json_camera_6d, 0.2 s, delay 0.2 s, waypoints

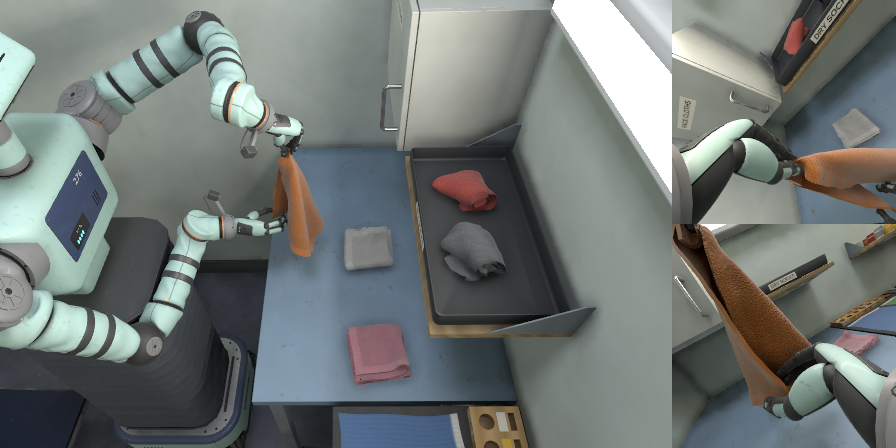R -152 -26 1155, 60 -42 68, 79 46 -41, 27, tips 13 20 104, 18 60 105, 4 59 105. L -103 -164 982, -7 42 91, -93 30 -21, 0, tips 15 -31 105, 18 -43 106, 3 -41 104. Base. Camera 1072, -2 -63 -77
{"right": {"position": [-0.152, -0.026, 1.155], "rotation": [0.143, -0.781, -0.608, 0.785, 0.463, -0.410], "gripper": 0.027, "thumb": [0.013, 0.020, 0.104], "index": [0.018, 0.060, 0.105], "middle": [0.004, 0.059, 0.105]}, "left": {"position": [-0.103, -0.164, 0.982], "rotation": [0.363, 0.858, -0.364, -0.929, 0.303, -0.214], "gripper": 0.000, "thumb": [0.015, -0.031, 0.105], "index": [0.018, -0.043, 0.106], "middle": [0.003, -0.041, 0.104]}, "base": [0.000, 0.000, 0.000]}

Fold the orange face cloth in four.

{"right": {"position": [-0.152, -0.026, 1.155], "rotation": [0.142, -0.781, -0.609, 0.787, 0.462, -0.409], "gripper": 0.013, "thumb": [0.013, 0.027, 0.105], "index": [0.018, 0.052, 0.105], "middle": [0.004, 0.051, 0.105]}, "left": {"position": [-0.103, -0.164, 0.982], "rotation": [0.361, 0.862, -0.355, -0.930, 0.305, -0.206], "gripper": 0.000, "thumb": [0.016, -0.060, 0.091], "index": [0.016, -0.024, 0.096], "middle": [0.004, -0.035, 0.100]}, "base": [0.000, 0.000, 0.000]}
